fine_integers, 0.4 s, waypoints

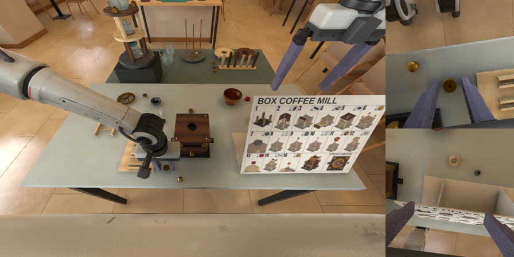R 461 -299 302, 0 0 -100, 0 -100 0, 128. L 330 104 16, 0 0 -100, 1 100 0, 42. Base. Head 0 54. Camera 143 0 538, 58 0 -81, 0 -100 0
46110,-29937,30184,-31413,-41,14,12800,33041,10390,1629,148,31396,16,4239,0,0,0,-15,9487

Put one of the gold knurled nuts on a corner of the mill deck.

46125,-29942,30240,-31415,-41,-12,12800,33072,10389,1639,158,31409,17,239,9,0,0,-18,9484
